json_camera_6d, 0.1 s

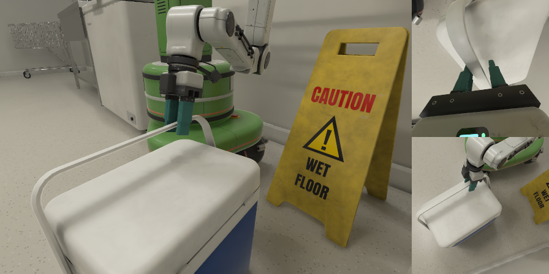R -67 -20 518, -12 99 12, 68 17 -71, 38. Camera 591, -2 -92 -40
{"arm": {"position": [-0.067, -0.020, 0.518], "rotation": [0.721, 0.005, 0.693, 0.682, 0.168, -0.712], "gripper": 0.038}}

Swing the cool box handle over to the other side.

{"arm": {"position": [-0.109, -0.010, 0.544], "rotation": [0.796, 0.016, 0.605, 0.604, -0.053, -0.795], "gripper": 0.038}}
